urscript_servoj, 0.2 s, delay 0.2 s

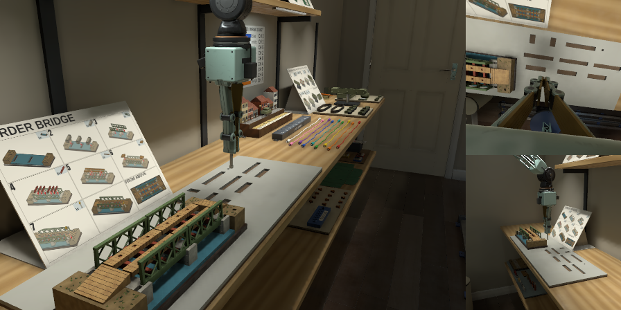R joints -11 45 83 -1 52 12, 907 170 175, 1 -1 -100, -1 -100 1, 5. Torso joints 163. Camera 490 1019 430, 42 -86 -29, -90 -44 0
servoj([-0.1959, 0.7891, 1.4446, -0.0138, 0.9002, 0.2123])
rq_move(247)
set_torso([0.163])

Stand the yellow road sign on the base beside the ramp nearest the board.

servoj([-0.3183, 0.7628, 1.5170, 0.0022, 0.8635, 0.3239])
rq_move(255)
